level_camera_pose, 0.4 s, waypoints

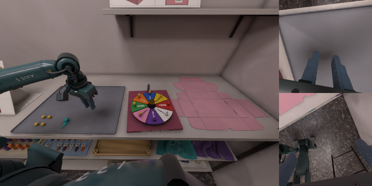R 471 247 118, 0 100 0, 96 0 -27, 110. L -238 335 303, 0 100 0, -94 0 34, 24. Base. Head 16 40. Camera 1299, 0 64 77, 100 0 0
R618562279500600500596500473110 L440584326500600500406500534024 B500500500 E500500

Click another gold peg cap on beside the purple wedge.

R618562280500600500596500473110 L411586327500600501438499578024
